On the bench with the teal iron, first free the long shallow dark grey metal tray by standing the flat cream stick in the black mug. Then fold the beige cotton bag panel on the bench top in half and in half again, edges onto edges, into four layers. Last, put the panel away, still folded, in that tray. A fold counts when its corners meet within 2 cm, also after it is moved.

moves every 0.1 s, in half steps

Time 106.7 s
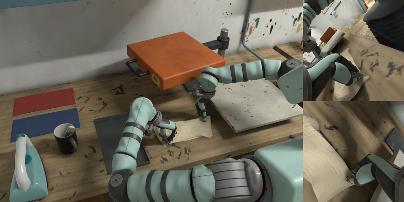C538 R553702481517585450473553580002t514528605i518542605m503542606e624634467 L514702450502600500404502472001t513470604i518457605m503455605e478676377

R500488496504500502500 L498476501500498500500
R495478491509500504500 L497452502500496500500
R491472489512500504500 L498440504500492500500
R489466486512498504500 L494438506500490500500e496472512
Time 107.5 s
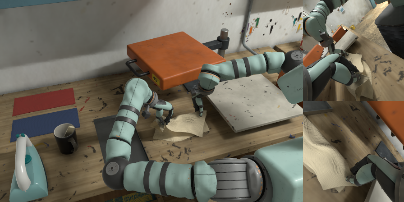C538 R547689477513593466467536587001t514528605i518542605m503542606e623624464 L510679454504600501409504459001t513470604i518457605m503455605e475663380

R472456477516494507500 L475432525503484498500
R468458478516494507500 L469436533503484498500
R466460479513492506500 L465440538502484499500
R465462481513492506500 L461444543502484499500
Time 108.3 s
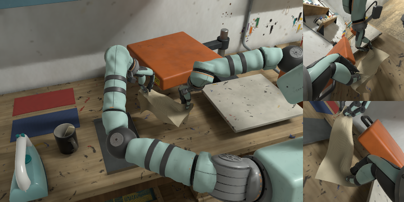C538 R531674470507599488456514589002t514528605i518542605m503542606e613615454 L495654470507600504420508440001t513470604i518458605m503455604e478646395

R472470482510494505500 L469454533501486502500
R480476486509496504500 L476464526501490502500
R490486492 L488478515501494502500
R498492497501498502500
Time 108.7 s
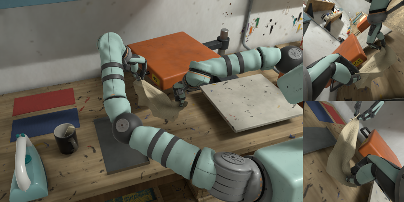C538 R525668467503600495453506588002t513528605i518542605m503542606e610613450 L488646477507600505426508434001t513470604i518458605m503455604e482640401

hold
hold
hold
hold
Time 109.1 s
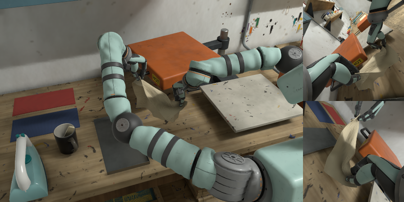C538 R525668467503600495452506588002t513528605i518542605m503542606e610613450 L487646478506600505426508433001t513470604i518458605m503455604e482640401

hold
R504498500
hold
hold
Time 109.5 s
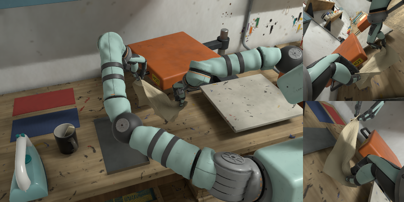C538 R525668467503600495452506588002t513528605i518542605m503542606e610613450 L487646478506600505426508433001t513470604i518458605m503455604e482640401

hold
hold
hold
hold
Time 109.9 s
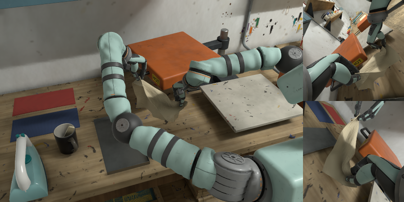C538 R525668467503600495452506588002t513528605i518542605m503542606e610613450 L487646478506600505426508433001t513470604i518458605m503455604e482640401

hold
hold
hold
hold
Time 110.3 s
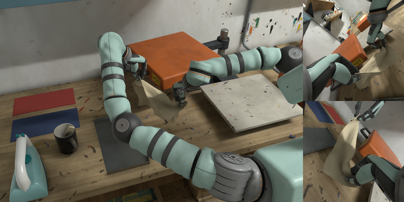C538 R525668467503600495452506588002t513528605i518542605m503542606e610613450 L487646478506600505426508433001t513470604i518458605m503455604e482640401

hold
hold
hold
hold
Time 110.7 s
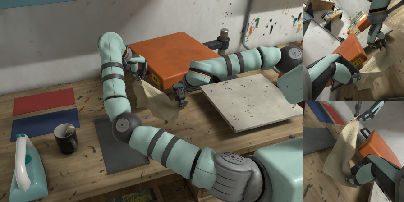C538 R525668467503600495452506588002t513528605i518542605m503542606e610613450 L487646478506600505426508433001t513470604i518458605m503455604e482640401

hold
hold
hold
hold
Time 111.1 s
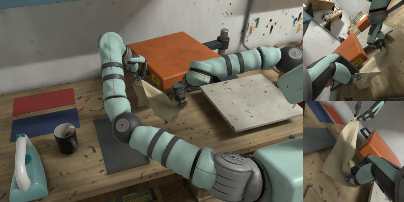C538 R525668467503600495452506588002t513528605i518542605m503542606e610613450 L487646478506600505426508433001t513470604i518458605m503455604e482640401

hold
hold
hold
hold
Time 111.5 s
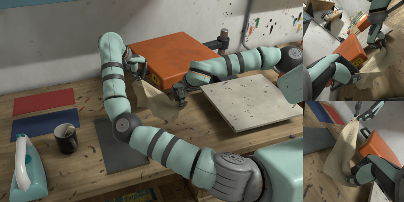C538 R525668467503600495452506588002t513528605i518542605m503542606e610613450 L487646478506600505426508433001t513470604i518458605m503455604e482640401

hold
hold
hold
hold
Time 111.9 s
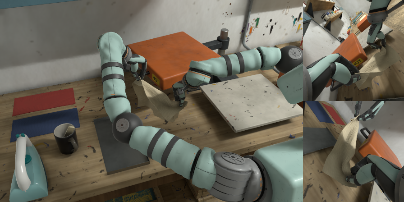C538 R525668467503600495452506588002t513528605i518542605m503542606e610613450 L487646478506600505426508433001t513470604i518458605m503455604e482640401

R509504499504500502500 L506518491500502500500
R516512500507500503500 L511540484500504500500
R521516499506500501500 L516548476499506503500
R526516500504502502500 L519550470498506504500
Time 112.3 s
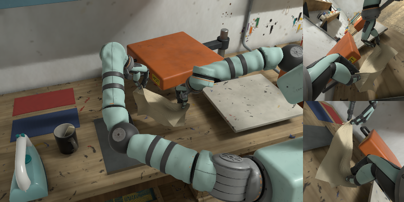C538 R528672467501600499452501588002t513528605i518542605m503542606e612613452 L490655474505600505424507436001t513470604i518458605m503455604e479646397

R530516503 L526548463498508501500
R534516505501502502500 L534546456498510501500
R536516506 L536544452498510501500
R535514504500502500500 L538544451498510501500
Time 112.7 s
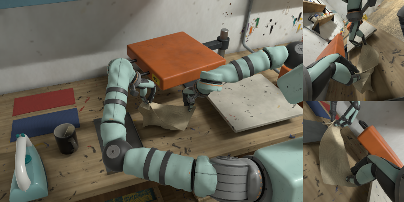C538 R534675468500600500454500589001t513528605i518542605m503542606e618612456 L495665466504600504420505440001t513470604i518458605m503455604e475653387

R534514505 L537544449498510501500
R534514505499502498500 L535544450498510501500e495532465
R530514503499504498500 L535544453497508502500
R527512502 L534544456497508499500
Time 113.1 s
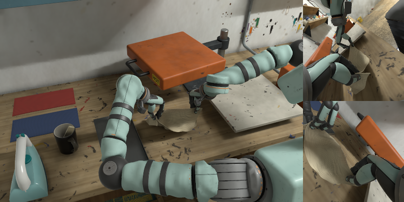C538 R540679470500600500455500590001t513528605i518542605m503542606e622612459 L503675455502600502416503446001t513470604i518458605m503455604e473659377

R522510501500502500500 L533544459497508499500
R516508500500502500500 L532546460498508501500
R515508498500504500500 L530546461498508501500
R512508497 L531544462498508501500
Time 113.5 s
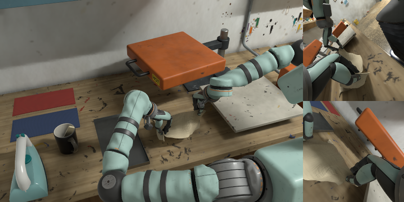C538 R544682470500600500458500591001t513528605i518542605m503542606e624612460 L510688445502600501413502451001t513470604i518458605m503455604e473665368

R511506498500502500500 L529542466498508501500
R511504498500502500500 L525542468498506501500
R510504496 L522538470500506500500
R507504496 L521534473500506500500
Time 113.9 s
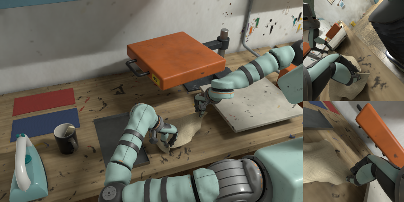C538 R546684469500600500458500591001t513528605i518542605m503542606e625613461 L515697438501600501410502456001t513470604i518458605m503455604e474670362

R505502497 L518530475e509528485
R505502497 L515526479500502500500
L511514487500502500500
R504498500 L504502495
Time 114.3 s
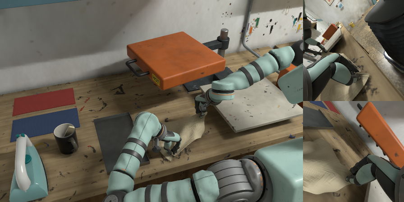C538 R546685469500600500458500591001t513528605i518542605m503542606e625613461 L517702435502600501410502457001t513470604i518458605m503455604e476674359

L502498499
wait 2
Lm500501500
Lt500503501i500494501m500493502
Lt500517501i500478502m500483502
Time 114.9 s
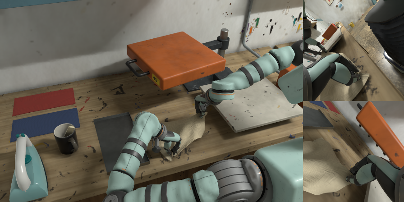C538 R546685469500600500458501591001t513528605i518542605m503542606e625613461 L517702435502600501410502457001t513470604i518457605m503455604e476674359

Lt500526501i500471501m500474501
Lt500524500i500475500
Li500484498m500483499
hold
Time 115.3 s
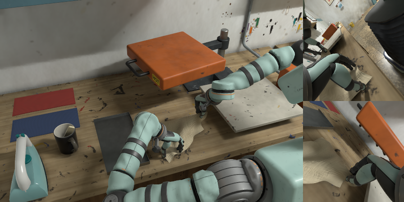C538 R546685469500600500458501591001t513528605i518542605m503542606e625613461 L517702435501600501410502457055t513496605i518427606m503428606e476674359

hold
hold
hold
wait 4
L502494499
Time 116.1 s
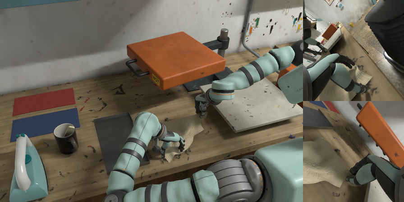C538 R546685469500600500458501591001t513528605i518542605m503542606e625613461 L517702435501600501410502457062t513498604i518424605m503423605e476674359

L502474499500494500500
L498454501500486500500
L495450503498480501500
L493452507498474501500
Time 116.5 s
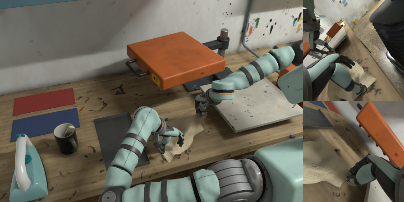C538 R546685469500600500458501591001t513528605i518542605m503542606e625613461 L516695435501600500414501449062t513498604i518424605m503423605e474668358

L488464515498470504500
L485480518496466505500
L485486521495464503500
L485486521496464505500
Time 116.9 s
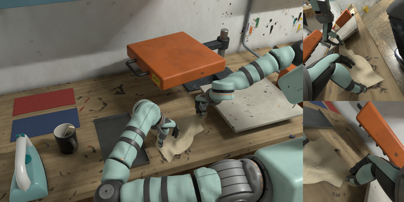C538 R546685469500600500458501591001t513528605i518542605m503542606e625613461 L513690439499600498427498431062t513498604i518424605m503423605e472662359

L485486521496464505500
L484486519496464505500e497490511
L485488521496464505500e499490517
L486492523496464505500
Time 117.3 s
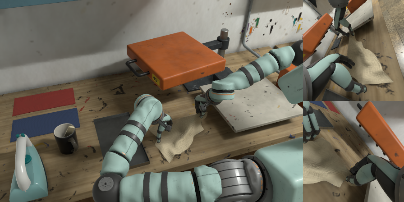C538 R546685469500600500458500591001t513528605i518542605m503542606e625613461 L509688444497600492453492412062t513498604i518424605m503423605e472658362

L489496523495464503500
R503498498 L491502524494466501500
L493506528492466502500
L492506529492464502500
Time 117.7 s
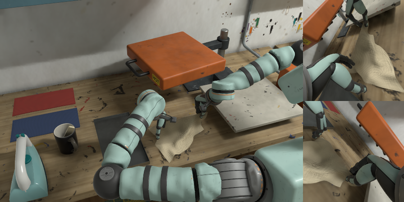C538 R546685469500600500458501591001t513528605i518542605m503542606e625613461 L506688449498599487475487404062t513498604i518424605m503423605e472656368

L492506529492464502500
L492506526492464502500
L492506526494466501500
L492508526494466501500
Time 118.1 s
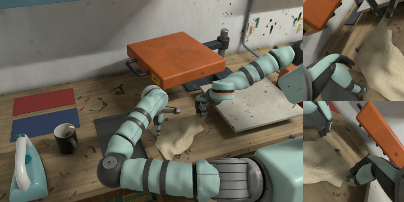C538 R546685469500600500458501591001t513528605i518542605m503542606e625613461 L504691456502598480506480402062t513498604i518424605m503423605e473655376

L494516525494470501500
L495522522494476501500
L499530514497486499500
L502536508
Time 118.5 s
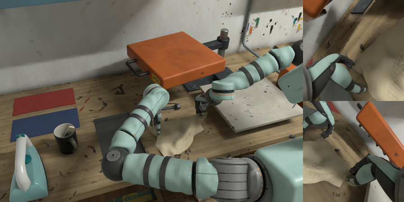C538 R546685469500600500458501591001t513528605i518542605m503542606e625613461 L502697461506597476523475406062t513498604i518424605m503423605e475658382

L503530501
L502518499501500502500
R508504505500498500500 L497508511501496502500
R513512513500496500500 L492500526500492500500
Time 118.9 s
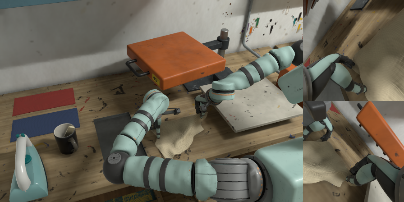C538 R547685469501600500458501591001t513528605i518542605m503542606e626613461 L502702463506597477525476406062t513498604i518424605m503424605e475661383

R514516519501494502500 L491498531500490500500e512516530
R514516519501494502500 L489498532500490500500
R512516516500494500500 L488496531501492502500
R510512513500494500500 L491494527501492502500
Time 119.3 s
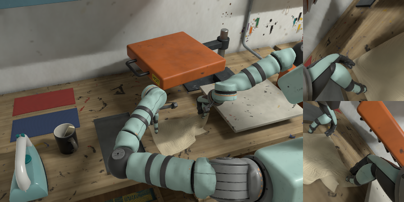C538 R549689473500600500454500589001t513528605i518542605m503542606e629616464 L499702469508597477531475408061t513498604i518425605m503424605e478663389

R509506506 L497476511
L502456496
R508500498 L511454479509500504500
R511504498500502500500 L519460462518500506500
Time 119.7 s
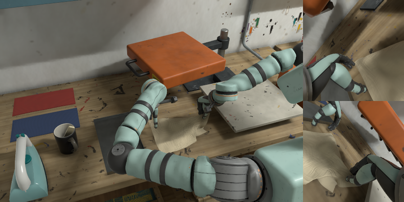C538 R550691475500600500452500588001t513528605i518542605m503542606e630617465 L499695470507598480534479408062t513498604i518424605m503423605e477659389

R512508500500504500500 L524476450521500508500
R513508502500504500500 L523492446524500509500
R513508502500504500500 L522496451521500508500
R510506501 L519496462516500507500
